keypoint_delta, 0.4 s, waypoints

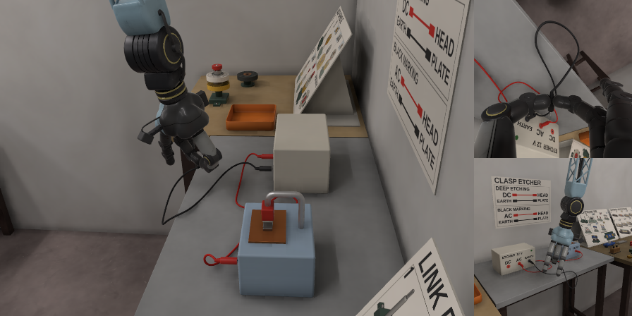R -98 472 880, 23 96 16, -62 1 78, 3, tips 0 -17 156, 30 95 176, 0 10 159, -30 95 176. Camera 547, -2 46 89, 100 5 0

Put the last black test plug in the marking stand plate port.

R506506363468508477489506477t500512493i500500500m500479486r500499500
